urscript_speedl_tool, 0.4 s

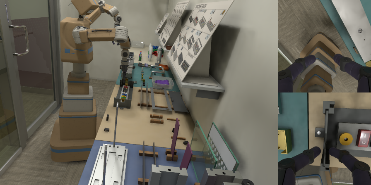R -58 566 1495, 5 100 6, -1 6 -100, 14, tips 0 -15 146, 0 15 146. L -193 346 1935, 0 100 0, 85 0 -52, 32, tips 0 24 146, 0 -24 147. Base. Camera 627, 5 40 91, 99 -12 0

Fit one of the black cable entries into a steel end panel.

speedl(in_tool([0.001, -0.001, -0.042, 0.00, 0.00, 0.00]), a=5) # right
rq_move(226) # right
set_thumb([0.000, 0.000, 0.000]) # right
set_index([0.000, 0.000, 0.000]) # right
speedl(in_tool([0.000, 0.000, 0.000, 0.00, 0.00, 0.00]), a=5) # left
rq_move(190) # left
set_thumb([0.000, 0.000, 0.000]) # left
set_index([0.000, 0.000, 0.000]) # left
set_base([0.000, 0.000, 0.000])
